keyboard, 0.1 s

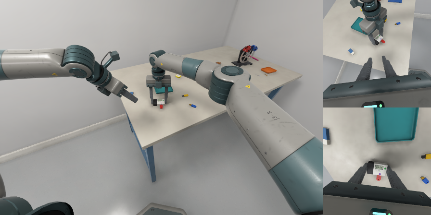R -16 509 567, 0 100 -5, 100 0 2, 70. L -139 375 445, 35 84 41, 75 0 -66, 38. Camera 1324, 0 70 71, 100 0 0

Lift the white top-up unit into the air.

R> r5 x10
